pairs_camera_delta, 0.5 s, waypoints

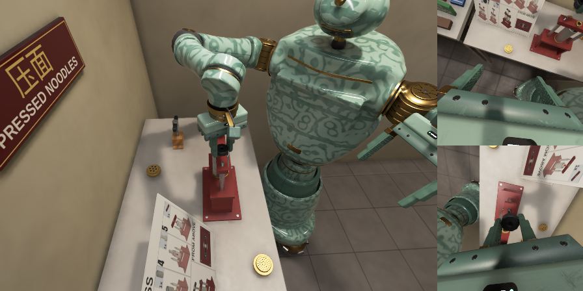R 9 10 586, 0 70 71, -89 33 -33, 35. L 331 62 440, -52 69 51, -16 -67 73, 110. Base. Camera 734, 0 -70 -71

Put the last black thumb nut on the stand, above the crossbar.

R: position x=+1 y=+2 z=+1 rotation rx=+0.1 ry=+0.0 rz=-0.1 grip=-6 | L: position x=+0 y=+0 z=+0 | base forward=+0 left=+0 turn_left=+0.0
